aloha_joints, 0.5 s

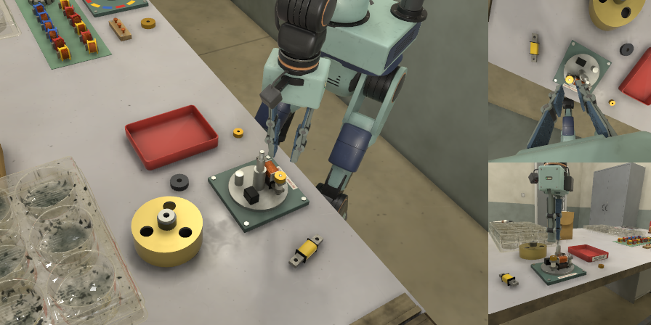R joints -37 30 -25 101 16 53 166, 498 151 144, -1 0 -100, 33 -94 0, 29. Torso joints 319. Base. Camera 1084 451 755, -59 -39 -71, -59 80 5
[-0.653, 0.526, -0.444, 1.757, 0.271, 0.925, 2.903, 0.21, 0.319, 0.000, 0.000, 0.000]

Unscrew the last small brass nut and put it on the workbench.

[-0.621, 0.591, -0.403, 1.796, 0.306, 0.816, 2.817, 0.21, 0.319, 0.000, 0.000, 0.000]
